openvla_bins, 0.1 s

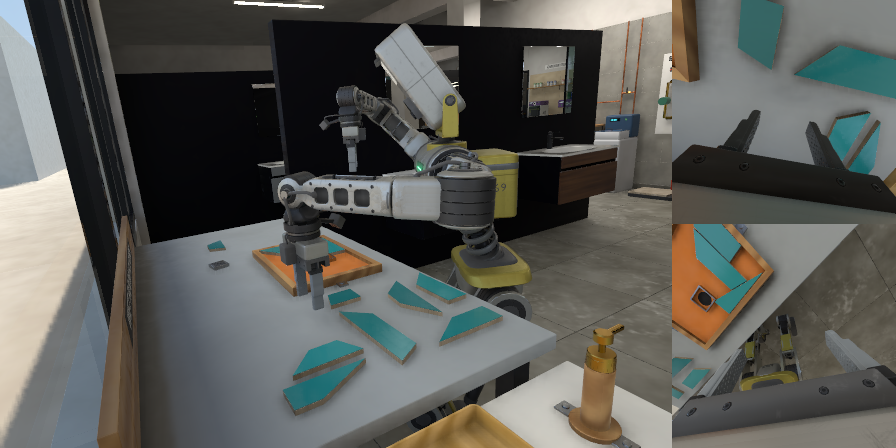R 56 -185 1247, 8 96 25, 8 -26 96, 110. L -51 140 765, 8 96 26, 47 19 -86, 64. Base. Camera 386, -8 -96 -25

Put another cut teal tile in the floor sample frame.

128 128 128 128 128 128 255 133 136 109 128 128 128 149 128 128 128
